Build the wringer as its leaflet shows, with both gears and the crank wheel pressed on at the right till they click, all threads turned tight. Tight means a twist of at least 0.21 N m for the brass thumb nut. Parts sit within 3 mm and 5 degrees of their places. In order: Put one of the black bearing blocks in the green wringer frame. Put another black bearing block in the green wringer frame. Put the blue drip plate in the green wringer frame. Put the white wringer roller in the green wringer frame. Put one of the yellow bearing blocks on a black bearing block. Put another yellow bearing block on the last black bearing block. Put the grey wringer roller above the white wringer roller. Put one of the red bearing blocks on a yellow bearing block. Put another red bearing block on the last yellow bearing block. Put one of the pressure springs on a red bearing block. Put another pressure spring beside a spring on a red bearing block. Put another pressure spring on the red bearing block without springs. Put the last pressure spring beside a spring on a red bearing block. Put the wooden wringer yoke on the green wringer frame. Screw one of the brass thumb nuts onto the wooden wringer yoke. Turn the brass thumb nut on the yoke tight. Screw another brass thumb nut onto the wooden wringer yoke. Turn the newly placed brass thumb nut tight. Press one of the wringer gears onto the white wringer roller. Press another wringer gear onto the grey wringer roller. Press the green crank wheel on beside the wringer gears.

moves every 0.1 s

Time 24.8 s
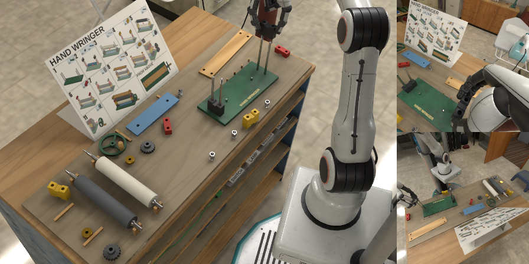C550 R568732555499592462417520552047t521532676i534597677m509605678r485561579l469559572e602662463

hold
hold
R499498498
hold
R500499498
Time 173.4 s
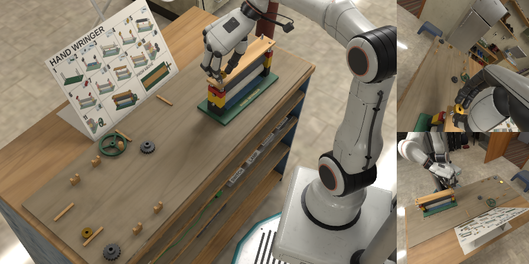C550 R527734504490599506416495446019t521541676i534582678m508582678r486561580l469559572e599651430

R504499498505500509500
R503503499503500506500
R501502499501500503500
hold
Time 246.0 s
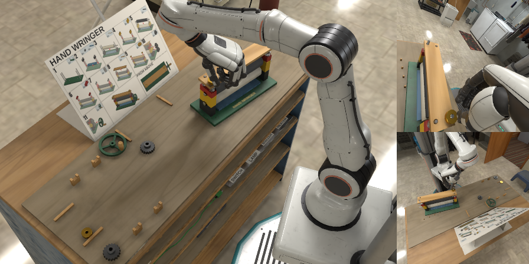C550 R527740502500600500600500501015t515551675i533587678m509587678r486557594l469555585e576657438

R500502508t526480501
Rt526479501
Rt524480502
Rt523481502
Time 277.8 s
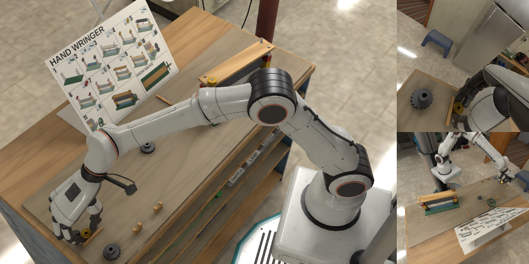C550 R430780398500600500423500437026t521539676i534587679m509585678r486557594l470556584e546672420

Rm500495500
Rm500495500
Rt500504500i500498500m500498499
R502498501t501514497i499494499m499495497r500501497l500500497
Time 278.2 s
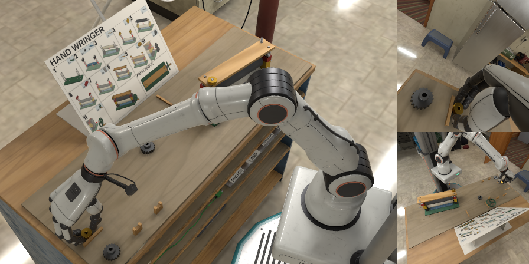C550 R430780398500600500423500437024t521539676i534587677m509582678r486557594l470556584e546672420

R502492501t502523494i498489497m499491495r500500496l501500496
R506484505i498490497r500500496
R514477512t501516496i498491497m500493497r500500496l501501496
R524476521500501500500t501514496m500494497r500500496
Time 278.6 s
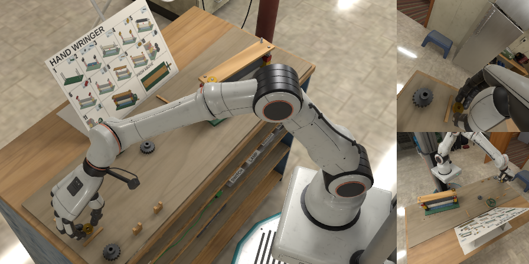C550 R433775401500600500423500437019t522543676i533586678m509581677r486557589l470556580e550669421

R532478528500502500500t501515496m500493497r500500496l501501497
R536480533500502499500t501518495i499490497m499492497r499501496l500501497
R537481533500502499500t501521494i499489496m499491496r499501496l500501497
R537481534t501522493i498488496r499501496l500501497
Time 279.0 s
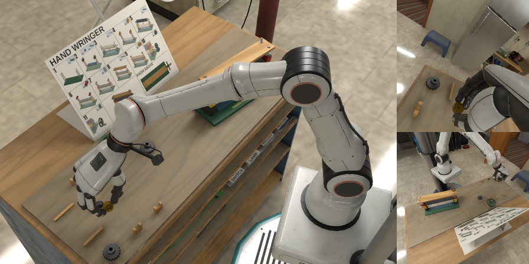C550 R446767412499600500421499439019t521543676i534586678m509580677r486558585l470558576e565660424

R538481534500501498500t502523493i498486496m500489495r500501497l500501497
R538481534500502498500r500501497
R538481533
R537481532500501498500r500502499l500501499
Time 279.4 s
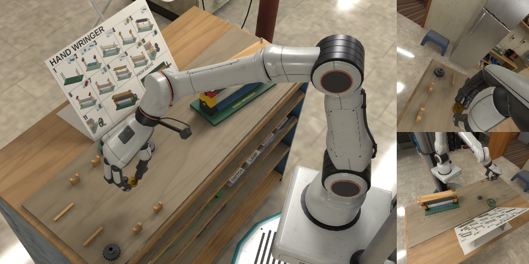C550 R464758428498600500419498441018t521543676i534585678m509580677r486559580l469559573e580654425

R537482534500502498500
R537482534
R537482533501501498500m499490496r499502499
R537481534501502498500
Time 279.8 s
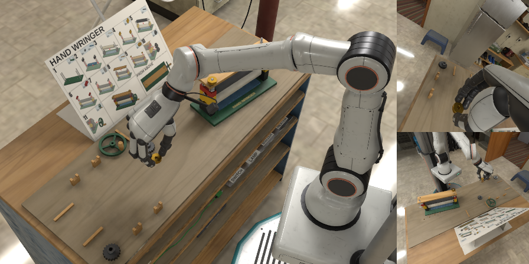C550 R481750442498600500418498443018t521543676i534585678m509580677r486560580l469560572e594651424

R537481533
R537482535500501498500
R536483536500502498500
R535484537
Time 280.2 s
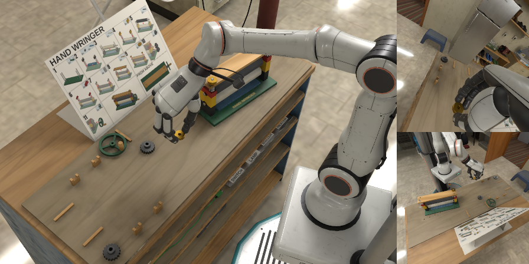C550 R497743457498600499416498446018t521543676i534585678m509580678r485561579l469560572e602650420

R535486538501502497500
R533488540500502497500
R531490541500502498500
R531492543
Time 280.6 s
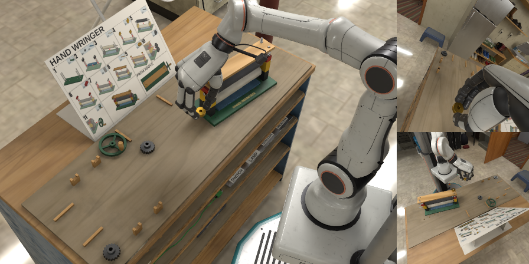C550 R512737474498600499414498448018t521543676i534585678m509580678r485561579l469560572e604650419

R529493543500502498500
R528494544
R528495545501502498500
R527496545501502498500t504523493i497486495
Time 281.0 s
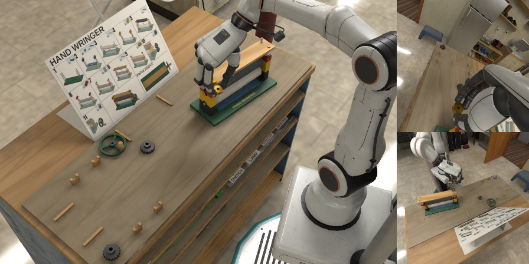C550 R523735490498600499413498450018t521543676i534585678m509580678r485561579l469560572e600651425

R526496546500502498500
R527497546500502498500
R528497546
R527496545501502498500
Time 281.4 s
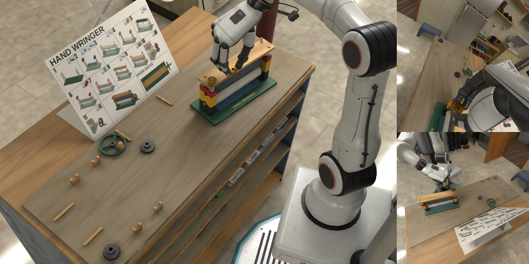C550 R537733512499600498412498453018t522543676i534585678m509579677r485561579l469560572e598653437

R527496546
R527496546501502499500
R527496545
R528496545500502499500
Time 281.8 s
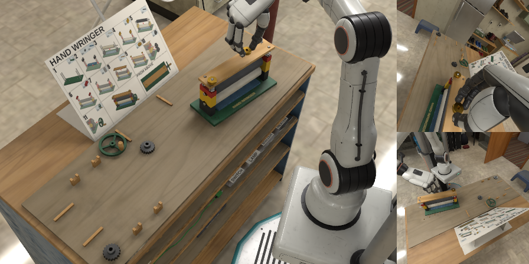C550 R549731532499600499410499456018t522543676i534585678m509579677r485561579l469560572e597657451

R528496546500502499500
R525498541501502499500
R521501536501502499500
R515507525
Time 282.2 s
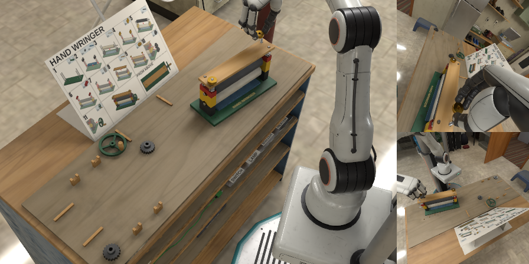C550 R560730550499600498409499458018t522543676i534585678m509579677r485561579l469560572e599665467

R508513512
R502512503
R500505500t502524493i497485495m500492497
hold
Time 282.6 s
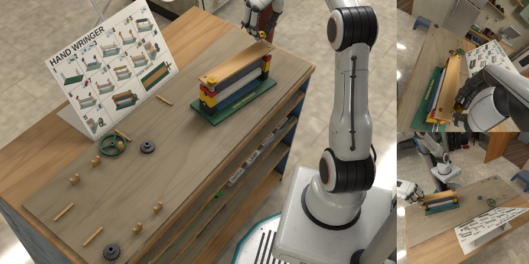C550 R562735553500600498409499459018t522543676i534585678m509580678r485561579l469560572e599667470

hold
hold
R502502498501501501500t502520494i497486495m499492496
R503505498501501502500t501516496i497488496m499494497
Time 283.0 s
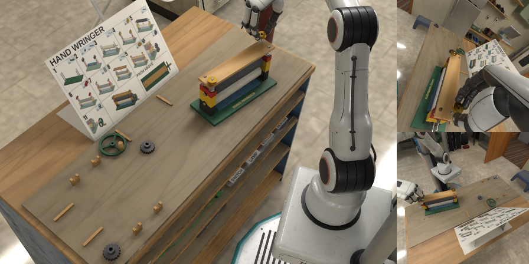C550 R562736553500600499409499459018t521543676i534585678m509580678r485561579l469560572e599666469

R503505498501500502500
R501505499
R500503499i498489496
hold
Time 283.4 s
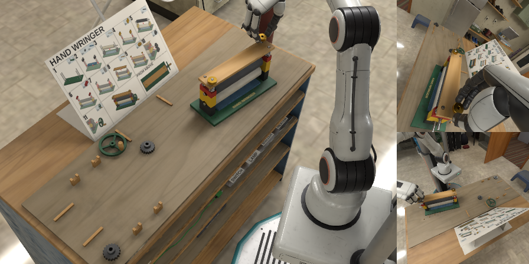C550 R563738553498600500409498459019t521542676i533585678m509580678r485561579l469560572e600666469

hold
R500502498
R500505499500501500500
R501504499500506500500
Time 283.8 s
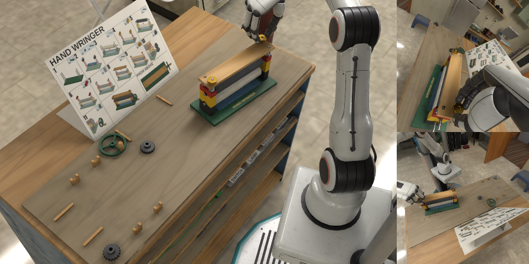C550 R563739553498600500409498460019t521542676i533585678m509580678r485561579l469560572e600666469

R501501499500511500500t503520494i498488496m500494497
R501500499501519500500t504522494i498487496m500492497
R501499499501527500500t504524493i498486495m500490496
R502499498501535500500
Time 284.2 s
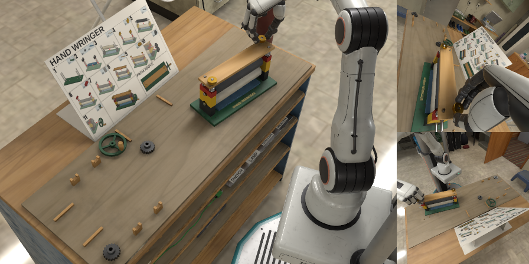C550 R563739553498600500401498487019t520543676i533585678m509580678r485561579l469560572e601661461

R502500498501540500500i498485495
R502499498501541501500t504524493
R502499497502540501500
R501500497502536500500
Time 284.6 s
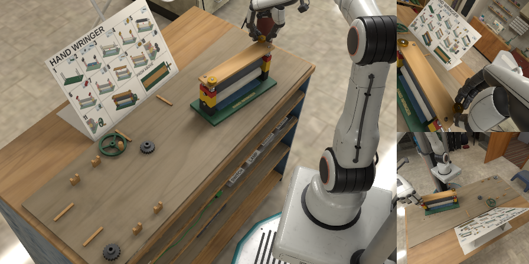C550 R563739554498600500411498546018t520543676i534585678m509580678r485561579l469560572e603654442

R500499497502533499500
R500499497501530499500
R500500496501526499500t506523493
R500500496501523499500
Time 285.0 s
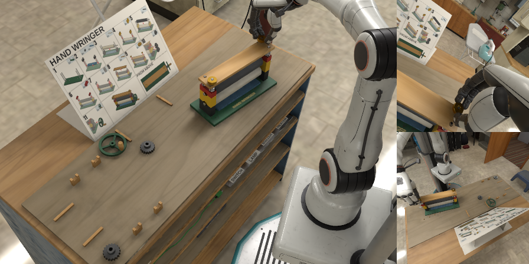C550 R564739553499600501440498580018t520543676i534585678m509581678r485561579l469560572e602651429

R500500496501522499500
R500500496501521499500
R499500497501521499500
R499500497500520500500
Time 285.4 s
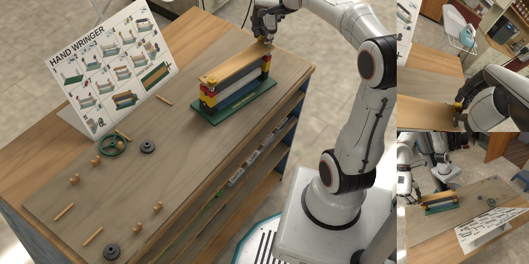C550 R564739553500600503466497594018t521543676i534585678m509581678r485561579l469560572e603651424

R499500497500520500500
R499500497500521499500
R499500496500523499500
R499500497500525499500
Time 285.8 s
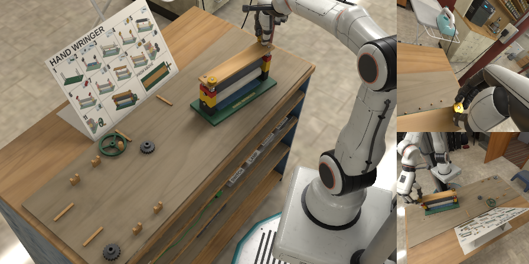C550 R564739553500600503502497600018t521543676i535586678m509581678r485561579l469560572e603651423

R499500497500526499500
R498500497499531499500i496484494m499490495
R498500497499538499500
R498500497499541498500
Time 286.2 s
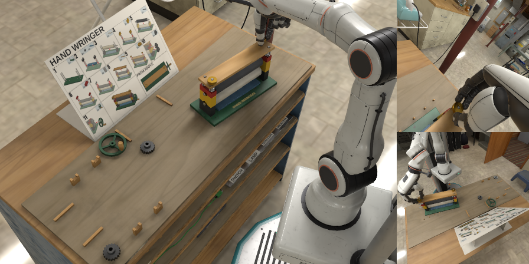C550 R564739552501600503549497587018t522543676i534586678m509580678r485561579l469560572e598651430

R498500498499542498500
R498500498499542499500
R498500498499542499500
R498500498498538499500
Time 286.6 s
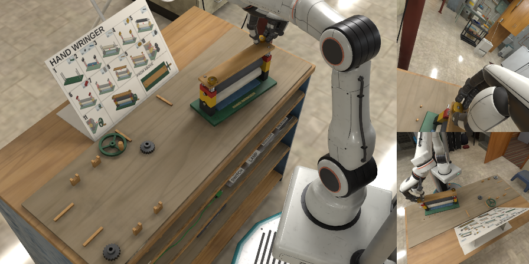C550 R564739552503600503588497548018t522543676i533586678m509580678r485561579l469560572e587656445

R498500499498532500500
R499500499499524500500
R499500499499516500500t502519495i498486495m499493497
R499500500499505501500t501508498i499494498m500497499
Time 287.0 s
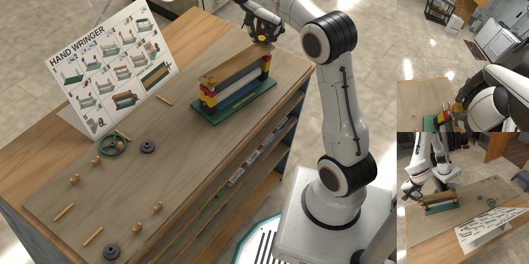C550 R564739551503600501600497504018t522543676i533586678m509580678r485561579l469560572e581662457

R499500501499495503500t500499500i500501500m500501500
R499500501499484503500
R499498501500475501500t500498500i500501500m500501500
R499497500501467500500t500498500i500501500m500501500
